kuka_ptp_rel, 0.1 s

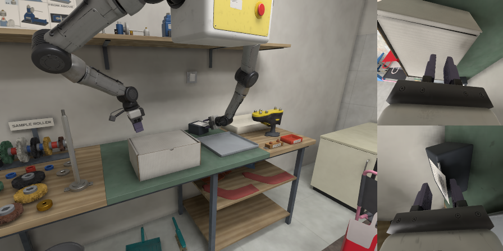R joints 28 34 -92 37 -99 -43 92, 501 -410 87, 93 15 -34, -33 -6 -94, 41. L joints 53 42 -103 102 59 -52 -33, 374 169 205, -4 -21 -98, 98 -20 0, 20. Torso joints 649. Base. Camera -480 517 499, 75 -58 -30, -61 -79 -1

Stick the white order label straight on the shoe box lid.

R: PTP_REL {A1 0.08, A2 -0.05, A3 -0.04, A4 -0.14, A5 -0.08, A6 0.00, A7 0.15}
R: GRIP(5.7)
